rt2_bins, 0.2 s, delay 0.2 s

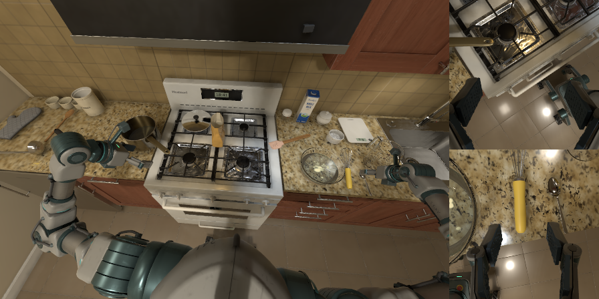R 551 -577 159, 45 -2 -89, -5 -100 -1, 55. L 333 377 352, 49 -28 -82, -49 -87 1, 96. Base. Camera 56 13 887, 56 12 -82, 20 -98 0

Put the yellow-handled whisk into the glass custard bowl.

0 127 131 103 128 128 128 133 128 128 128 128 128 128 0 128 128 128
